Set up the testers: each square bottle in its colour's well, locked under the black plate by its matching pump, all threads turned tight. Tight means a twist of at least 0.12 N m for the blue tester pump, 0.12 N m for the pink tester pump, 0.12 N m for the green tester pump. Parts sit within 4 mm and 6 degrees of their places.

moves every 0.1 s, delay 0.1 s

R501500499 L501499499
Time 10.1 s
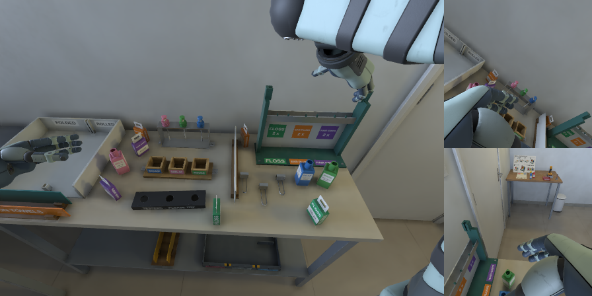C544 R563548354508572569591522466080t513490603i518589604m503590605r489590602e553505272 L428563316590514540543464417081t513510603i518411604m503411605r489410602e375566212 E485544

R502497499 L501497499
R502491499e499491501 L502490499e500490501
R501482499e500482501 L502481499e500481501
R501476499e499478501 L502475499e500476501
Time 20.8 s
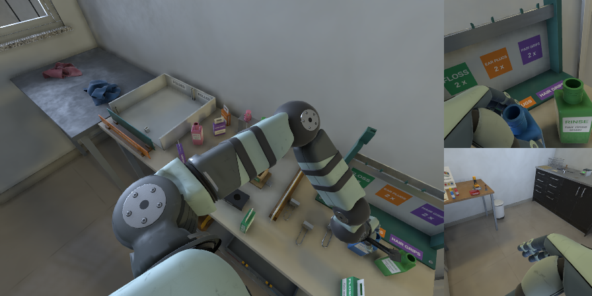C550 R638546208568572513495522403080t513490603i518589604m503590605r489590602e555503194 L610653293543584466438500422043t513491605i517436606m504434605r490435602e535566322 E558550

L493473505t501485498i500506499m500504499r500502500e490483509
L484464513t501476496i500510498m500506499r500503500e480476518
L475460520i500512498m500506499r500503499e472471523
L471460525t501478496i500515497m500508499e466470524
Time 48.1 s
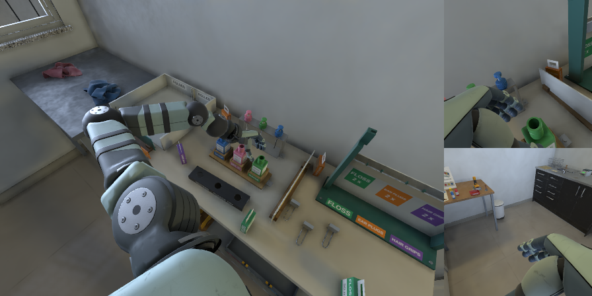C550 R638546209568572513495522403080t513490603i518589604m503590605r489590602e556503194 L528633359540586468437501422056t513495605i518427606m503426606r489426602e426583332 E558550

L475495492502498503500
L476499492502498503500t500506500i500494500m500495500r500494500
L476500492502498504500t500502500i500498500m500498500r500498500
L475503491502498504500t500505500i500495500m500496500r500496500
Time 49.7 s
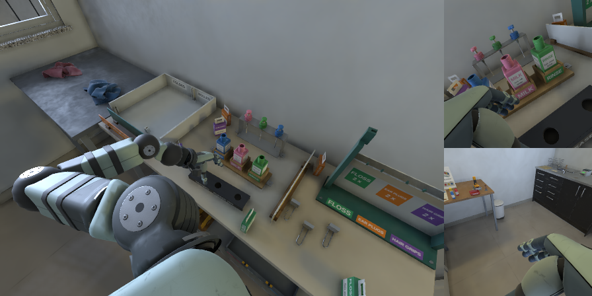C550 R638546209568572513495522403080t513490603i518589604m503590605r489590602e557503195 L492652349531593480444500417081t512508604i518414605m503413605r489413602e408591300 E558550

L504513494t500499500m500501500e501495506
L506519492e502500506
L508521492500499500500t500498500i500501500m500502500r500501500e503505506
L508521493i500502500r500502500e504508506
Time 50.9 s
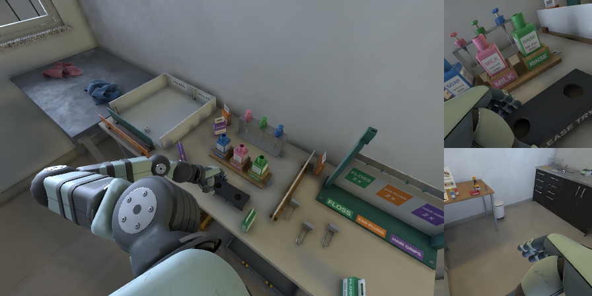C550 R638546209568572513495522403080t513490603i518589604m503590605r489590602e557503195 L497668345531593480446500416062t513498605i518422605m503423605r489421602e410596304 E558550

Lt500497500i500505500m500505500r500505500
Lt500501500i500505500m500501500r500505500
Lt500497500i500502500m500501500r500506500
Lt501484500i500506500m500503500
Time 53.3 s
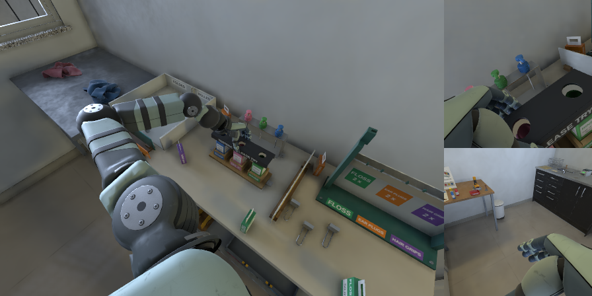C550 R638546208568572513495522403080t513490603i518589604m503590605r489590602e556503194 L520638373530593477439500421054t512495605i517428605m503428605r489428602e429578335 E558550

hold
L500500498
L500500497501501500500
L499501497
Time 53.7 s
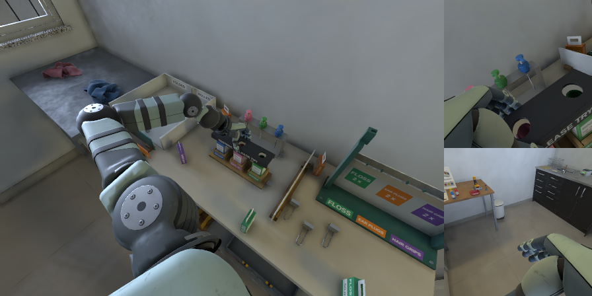C550 R638546209568572513495522403080t513490603i518589604m503590605r489590602e556503194 L519639373530593477439500421054t512495605i517428605m503428605r489428602e428578335 E558550

L499503498
L500504498
L500504499
L500504499
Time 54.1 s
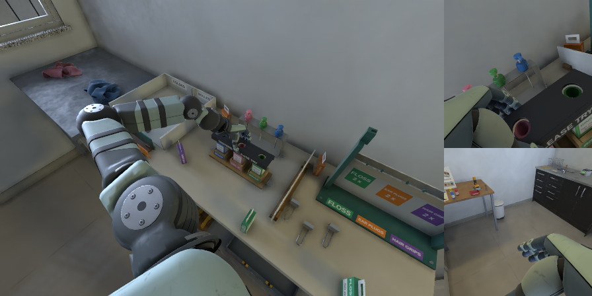C550 R638546209568572513495522403080t513490603i518589604m503590605r489590602e556503194 L520641372530593477438501421054t512495605i517428605m503428605r489428602e429578335 E558550

L499505498
L499504498
L500504499
L500504499
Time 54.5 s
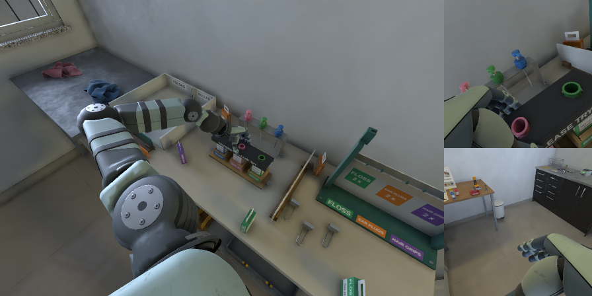C550 R638546209568572513495522403080t513490603i518589604m503590605r489590602e556503194 L519643372530593477438501421054t512495605i517428605m503428605r489428602e429578335 E558550

L500504499t499470495i501516499m501509499
L500504499
L500504498
L500504498
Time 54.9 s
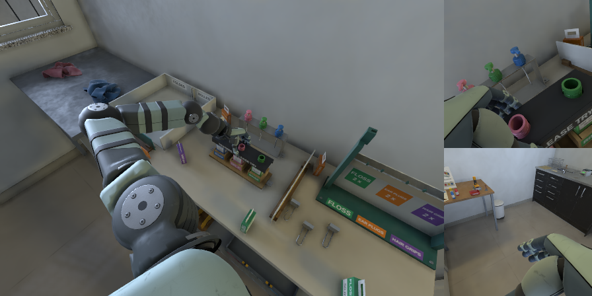C550 R638546209568572513495522403080t513490603i518589604m503590605r489590602e556503194 L520645372530593477438501421054t512495605i518428605m503428605r489428602e429578336 E558550

L499504498
L499503499
hold
hold
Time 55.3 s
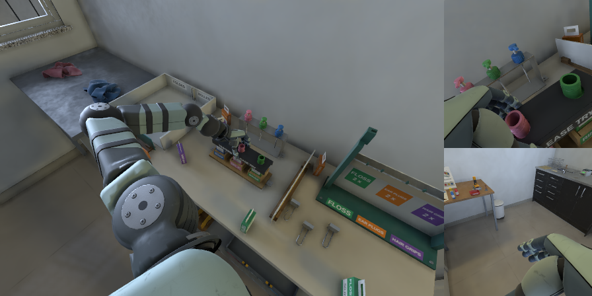C550 R638546209568572513495522403080t513490603i518589604m503590605r489590602e556503194 L520647372530593478438501421054t511495605i518428606m504428605r490428602e430578336 E558550

L500500498501501500500t500476497i499513499m500508499r500504500
L500500498501501501500t500491500i500505500m500503500r500502500
L500500498501500501500t500501500i500499500m500499500r500499500
hold
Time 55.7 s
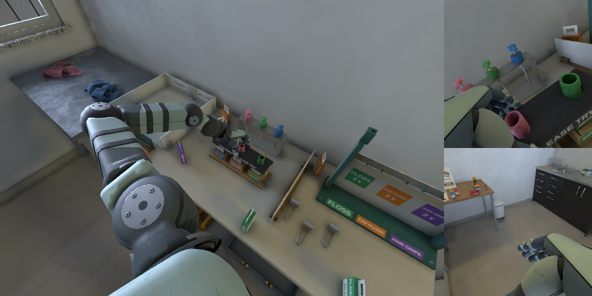C550 R638546209568572513495522403080t513490603i518589604m503590605r489590602e556503194 L520647372529593478437501422056t512496605i518428606m503427605r490427602e430578336 E558550

Li500499500m500499500r500499500
L499498499t499500500i500499500m500499500r500498500
L497490500t500502500i500497500m500497500r500497500
L496479502i500497500m500497500r500497500
L496466506501498501500t500505500i500494500m500494500r500494500
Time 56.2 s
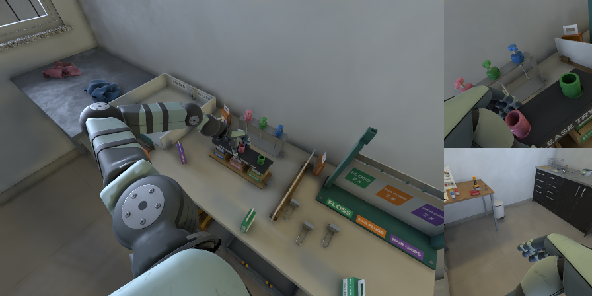C550 R638546209568572513495522403080t513490603i518589604m503590605r489590602e556503194 L519646372529593478438501422060t511498605i518425606m503425605r489425602e429578336 E558550

L497458511501496502500t501502500i500497500m500497500r500497500
L502464520501490505500t501503500i500496500m500496500r500496500
L508475529502485508500t501499500i499500500m500501500r500501500
L511486533503483509500t501494501i499503500m500502500r500501500
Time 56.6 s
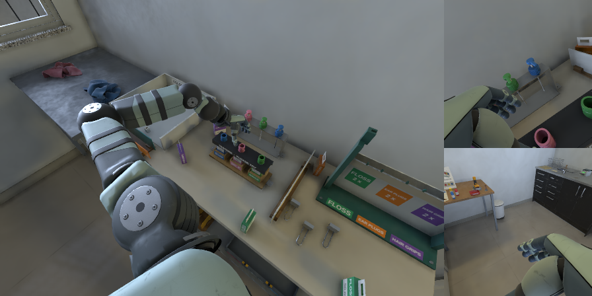C550 R638546209568572513495522403080t513490603i518589604m503590605r489590602e557503195 L519630380526595483446499416070t512502605i518420606m503420605r489420602e434576339 E558550

L511494532503483509500t500499500i500501500m500501500
L510497530503483508500t500497500i500503500m500503500r500503500
L509497530503483508500t500497500i500501500m500501500r500505500
L509498530502484508500t500487501i500507501m500504500
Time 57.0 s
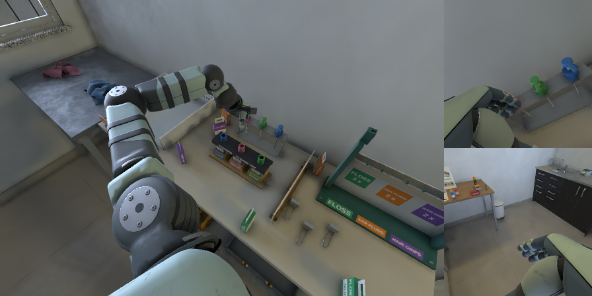C550 R638546209568572513495522403080t513490603i518589604m503590605r489590602e556503194 L523628394517598491470497405063t513499605i518423606m503423605r490422602e449571347 E558550

L510498530502484508500t500500499i500501500m500502500r500502500
L510499530503483509500t500499500i500503500m500505500r500503500
L510499530503484509500t500501499m500505500r500504500
L509499525502486507500t500497500i500502500m500505500r500504500
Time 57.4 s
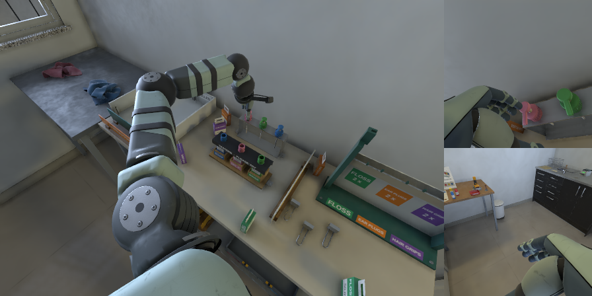C550 R638546208568572513495522403080t513490603i518589604m503590605r489590602e556503194 L527627408506600497494498400056t513494605i518426606m503427605r490427602e469566352 E558550

L506498518502489505500i500503500
L502498509
L500499502501498501500i500503500
Lt500493500m500502500
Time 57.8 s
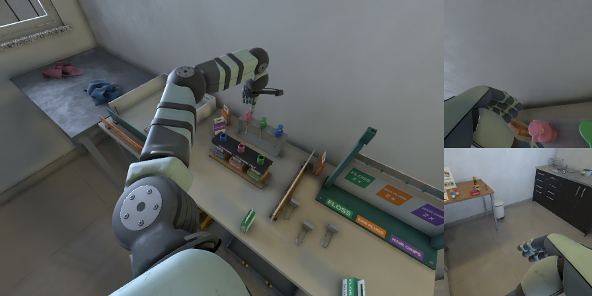C550 R638546208568572513495522403080t513490603i518589604m503590605r489590602e555503194 L528627415500600499507499400050t513492605i518429606m504430605r490430602e478565352 E558550

Lt500501500i500499500m500500499
L500500499t500497500i500502500m500501500
L500508499t500502500i500500499m500499500
L499517499m500501500r500501500
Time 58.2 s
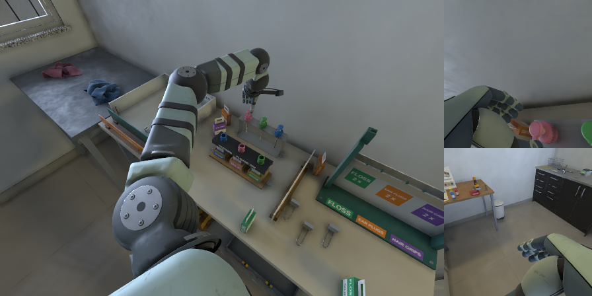C550 R638546208568572513495522403080t513490603i518589604m503590605r489590602e556503194 L529628416500600500508500400046t513489605i517431606m504431605r490430602e480565352 E558550

L498523499t500499500
L499525499i500502500r500502500e502515500
L499524498t500496499i500505500m500505500r500505500
L499519498t500496499r500505500
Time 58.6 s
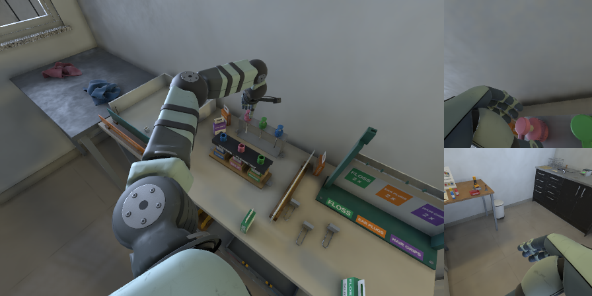C550 R638546208568572513495522403080t513490603i518589604m503590605r489590602e556503194 L528637416500600500507500400045t513489605i518431605m504432605r490431602e480569352 E558550

L500510498t500496499i500505500m500505500r500505500
Lt500496500i500505500m500505500r500505500
Lm500505500r500505500
Lt500497500i500504500m500504500r500505500
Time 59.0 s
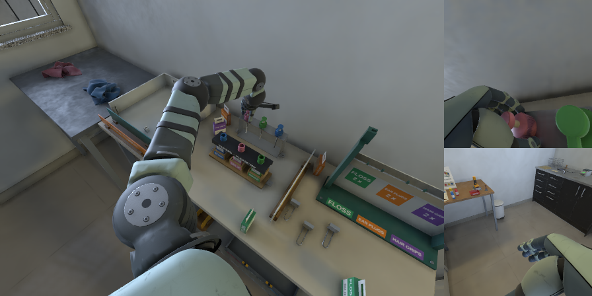C550 R638546208568572513495522403080t513490603i518589604m503590605r489590602e556503194 L528642416500600500507500400035t513484604i517437605m504438605r490437602e480571352 E558550

Lt500497500i500504500m500504500r500505500
Lt500497500i500504500m500505500r500505500
Lt500499500i500504500m500502500r500505500
Lt500501500i500504500m500499500r500505500
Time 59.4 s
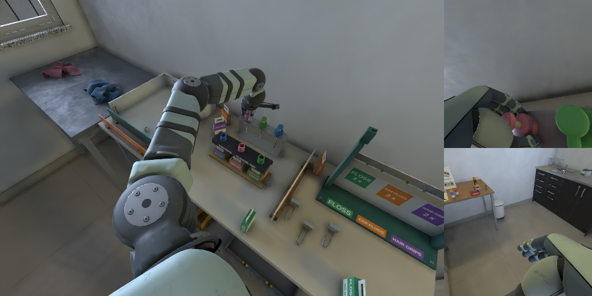C550 R638546208568572513495522403080t513490603i518589604m503590605r489590602e556503194 L528642416500600500507500400027t513482604i517442605m504443605r490444602e480571352 E558550

Lt500495499i500501499m500502499r500503500
Lt501486498i500505499m500504499
Lt501484496i500506498m500505498
Lt501486497
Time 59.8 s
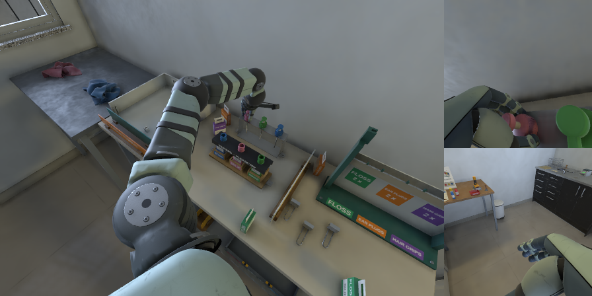C550 R638546208568572513495522403080t513490603i518589604m503590605r489590602e556503194 L528642416500600500507500400026t513481604i518443605m503442605r490447602e480571352 E558550

L499493499t500486497i499509498m500507498r500501500
L499483499t500487497
L500469498
L500455498i500508498
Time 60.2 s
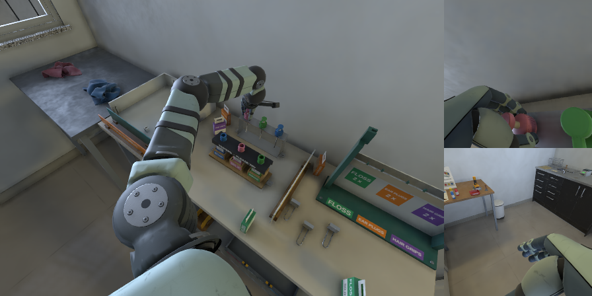C550 R638546208568572513495522403080t513490603i518589604m503590605r489590602e556503194 L528637416500600500507500400024t513480604i517443605m503443605r490448602e479568352 E558550

L498450494501500500500
L496453486
L494465474e488483498
L492480463t500485496e482484497
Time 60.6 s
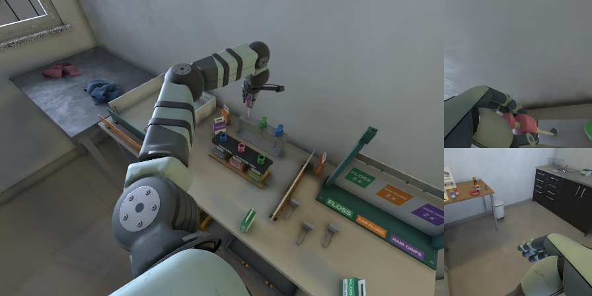C550 R638546208568572513495522403080t513490603i518589604m503590605r489590602e556503194 L527618412500600501507501400024t513480604i518443605m503443605r490448602e475560351 E558550

L489491456t501483495i499509497m501508498e481479495
L488495451t501481494i499511497e482470491
L488495448t501480494m501509497e486467489
L487494446i500511497e490466487
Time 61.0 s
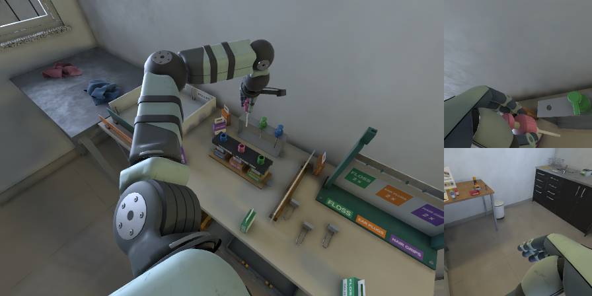C550 R638546208568572513495522403080t513490603i518589604m503590605r489590602e556503194 L524615396500600501507501400024t513479604i517444605m503443606r490448602e469553349 E558550

L487494448e494465485
L489495459e498473487
L493497472e501483492
L497498486t501484495i499509497m500508497e502491496
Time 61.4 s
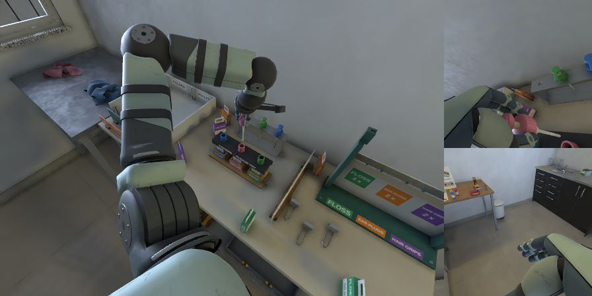C550 R638546209568572513495522403080t513490603i518589604m503590605r489590602e556503194 L519613376501600501507501400023t513479604i518444605m504443606r490448602e465540344 E558550

L499499495t500487496i499507498m500507497
hold
hold
L503503499500499502500m500506498
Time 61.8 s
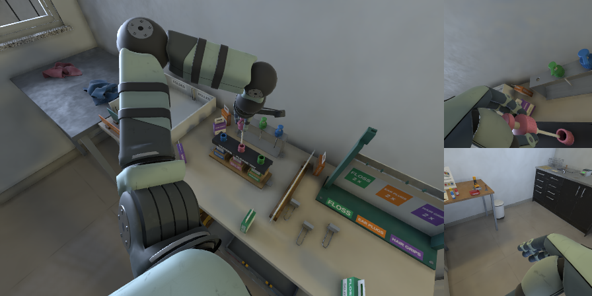C550 R638546209568572513495522403080t513490603i518589604m503590605r489590602e556503194 L518613372500600500507500400024t513480604i517444605m503443605r490448602e465538343 E558550

L505509499500498504500e523492498
L504516499500498503500e523492498
L502521498e518494498
L499526498e517497499
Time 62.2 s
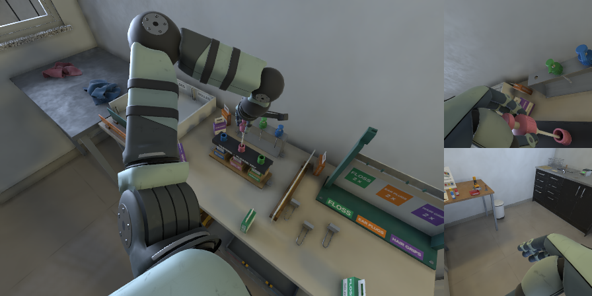C550 R638546209568572513495522403080t513490603i518589604m503590605r489590602e556503194 L520617373496600500509500400024t513480604i517444605m503443605r490448602e471536342 E558550

L498529499e519499499
L499525499e517503501
L500518499
L500509498
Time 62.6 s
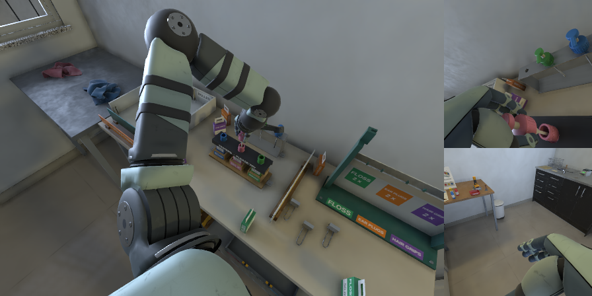C550 R638546209568572513495522403080t513490603i518589604m503590605r489590602e556503194 L520629373496600500510500400024t513480604i517444605m503443605r490448602e479536342 E558550

hold
L499499498
hold
L499499499
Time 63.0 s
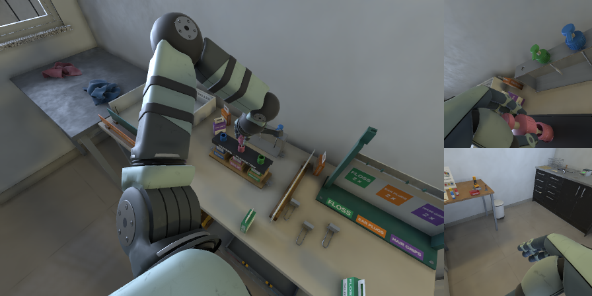C550 R638546209568572513495522403080t513490603i518589604m503590605r489590602e556503194 L520631373497600500510501400024t513480604i517444605m503443605r490448602e480536343 E558550

hold
L500500499
L499502500500500499500
L499504500
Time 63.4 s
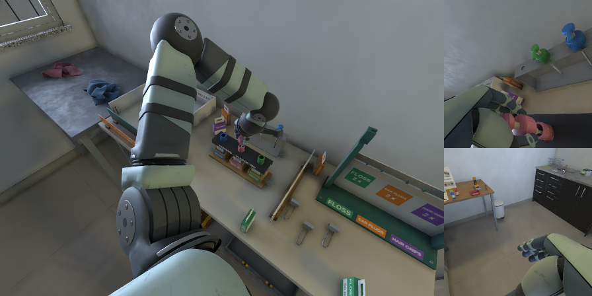C550 R638546209568572513495522403080t513490603i518589604m503590605r489590602e556503194 L520631373497600500510500400024t513480604i517444605m503443605r490448602e479537343 E558550

L499504500
L499504500
L499505499
L499505498
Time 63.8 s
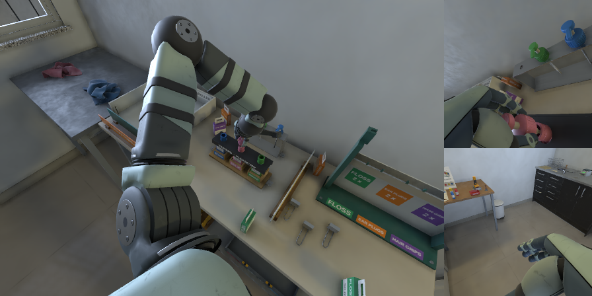C550 R638546209568572513495522403080t513490603i518589604m503590605r489590602e556503194 L519634373497600500510500400024t513480604i517444605m503443605r490448602e480538344 E558550

L499505498
L500504499
L500504499
L500504499
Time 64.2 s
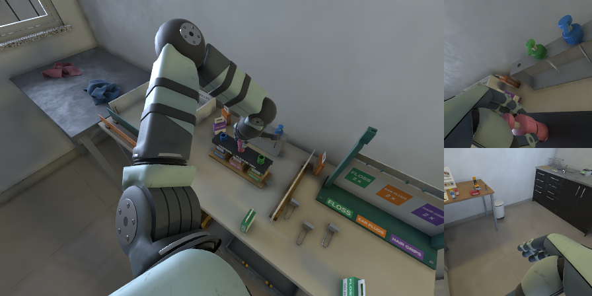C550 R638546209568572513495522403080t513490603i518589604m503590605r489590602e556503194 L520636373497600500510500400024t513480604i517444605m503443605r490448602e481539344 E558550

L499505499
L499505498
L499504498
L500504499
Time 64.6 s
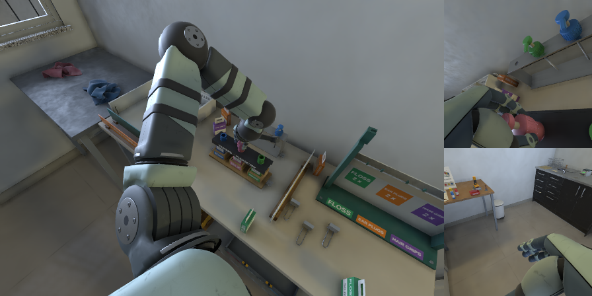C550 R638546209568572513495522403080t513490603i518589604m503590605r489590602e556503194 L519639373497600500510500400024t513480604i517444605m503443605r490448602e482540345 E558550

L500504499
L500503499
hold
Lt501484496i500508498m501507498
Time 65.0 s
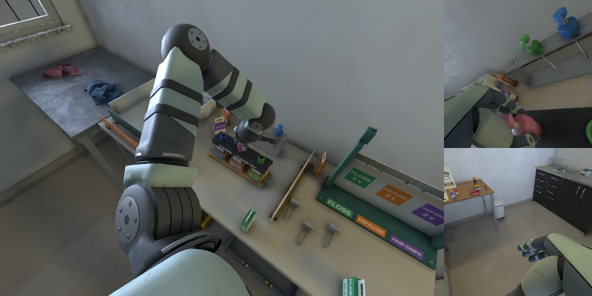C550 R638546209568572513495522403080t513490603i518589604m503590605r489590602e556503194 L520640373497600500510501400024t512480604i517444605m503443605r490448602e483541345 E558550

L499501499499500500500t501482495i500509497m501508497
Lt501480494i500511497m501509497
hold
L500500498500510500500i499510497
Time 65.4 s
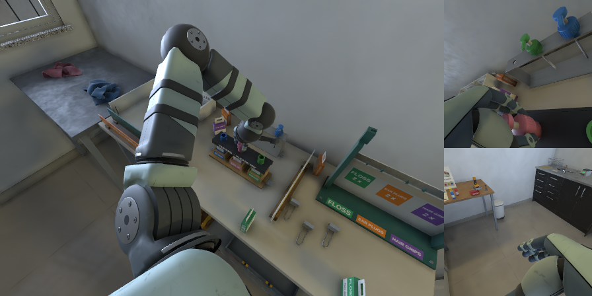C550 R638546209568572513495522403080t513490603i518589604m503590605r489590602e556503194 L520640373497600500510500400023t513480604i518444605m503443605r490448602e483541345 E558550

L500500497500528500500e472492498
L499501497499542499500e460485493
L498501496499546499500e462483489
L499501496500546499500e474486489
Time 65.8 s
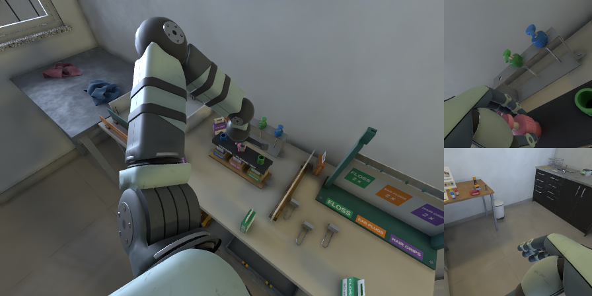C550 R638546209568572513495522403080t513490603i518589604m503590605r489590602e556503194 L520640373498600500459499409023t512480604i517444605m503443605r490448602e469536342 E558550

L499501496500548500500e492487491
L499500497500551500500e505491495
L498500498500554499500e508501501
L498500498499556499500
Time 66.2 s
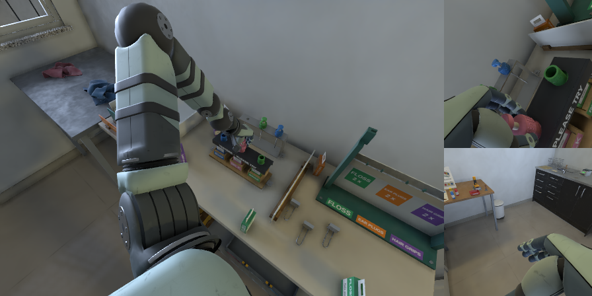C550 R638546209568572513495522403080t513490603i518589604m503590605r489590602e556503195 L519640373499600502408500460023t512480604i517444605m503443605r490448602e468532340 E558550

L497500498499556499500
L497501498500556499500
L497501498500556499500e516523514
L498500499500556500500
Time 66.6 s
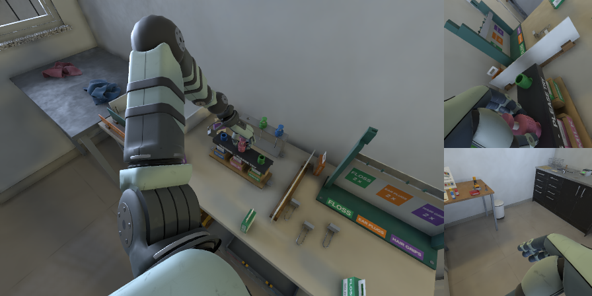C550 R638546209568572513495522403080t513490603i518589604m503590605r489590602e556503194 L519640372501600503408500540023t513480604i517444605m503443605r490448602e473540344 E558550

L498500499500556500500
L499500499499556500500
L499501500499555500500
L498501500500555500500
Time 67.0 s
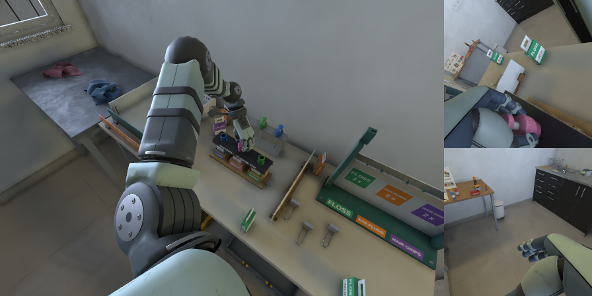C550 R638546208568572513495522403080t513490603i518589604m503590605r489590602e556503194 L518640373502600501466500594023t513480604i517444605m503443605r490448602e487550348 E558550

L499500499500541500500
L500500498499520500500
hold
hold
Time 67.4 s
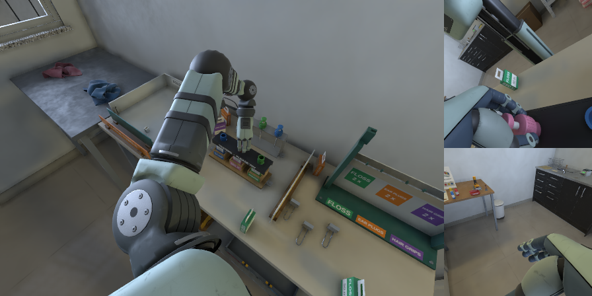C550 R638546208568572513495522403080t513490603i518589604m503590605r489590602e556503194 L518640373503600500504500600023t513480604i517444605m503443605r490448602e494554348 E558550

Lm501508497
L501500498500499500500t500491498i500505499m500504499
L502500498500498500500t500501500i500499500m499500500
L502500498500498500500m500499500r500499500
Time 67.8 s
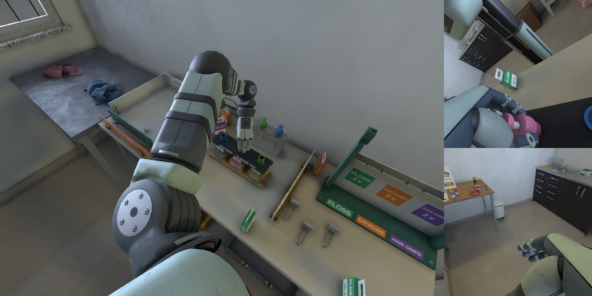C550 R638546208568572513495522403080t513490603i518589604m503590605r489590602e556503194 L518640373503600500502500600025t513481604i517444605m503443605r490448602e494554348 E558550

L501500498500497500500i500499500
L500500498500492500500t499500500i500499500m500499500r500498500
L500499498500484501500t500501500i500499500m500498500r500497500
L500499498501473501500t500505500i500495500m500494500r500494500
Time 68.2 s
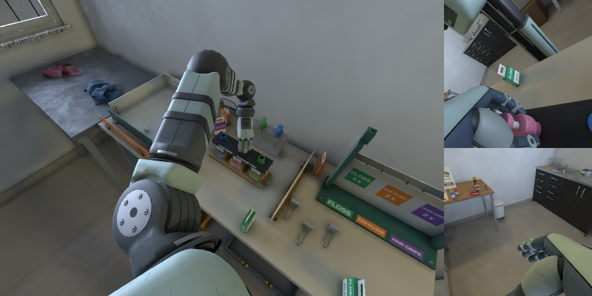C550 R638546208568572513495522403080t513490603i518589604m503590605r489590602e556503194 L518641373502600500490501599029t513482604i517442605m503441605r490446602e491553348 E558550

L500499497501464500500t500509500i500490500m500491500r500489500
L500498497500457500500t499510500i500488500m500489500r500488500
L501498497500451500500t499509500i500489500m500490500r500487500e466480496
L502498498500447501500t500505500i500494500r500489500
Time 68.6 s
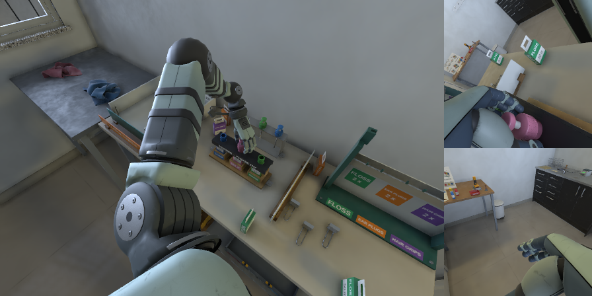C550 R638546208568572513495522403080t513490603i518589604m503590605r489590602e556503194 L519641372502600501433500575050t513492604i517430605m503430605r490433602e479546347 E558550

L501499498500444501500r500493500
L501499499500442501500
L501499500500441500500
L501499501501441500500
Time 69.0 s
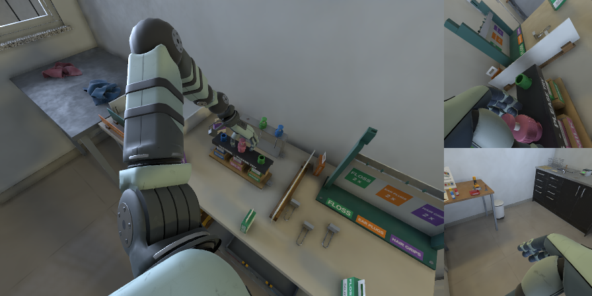C550 R638546208568572513495522403080t513490603i518589604m503590605r489590602e556503194 L519641372500600500400500499055t513495604i517427605m503427605r490427602e468537342 E558550

L500499501501442501500e497487491
L500499501500446501500
L500499501500449500500
L499499500501452500500
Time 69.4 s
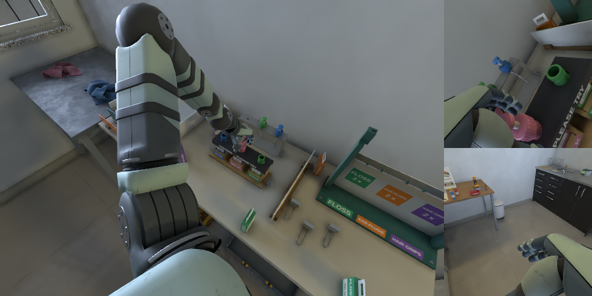C550 R638546209568572513495522403080t513490603i518589604m503590605r489590602e556503194 L520641373499600499426499433055t513495604i517427605m503427605r490427602e468532340 E558550

L499499500501455500500
L499499500501456500500t500497500i500502500m500501500r500501500
L499499499501455500500t500493500i500506500m500505500r500505500
L499499499501453500500
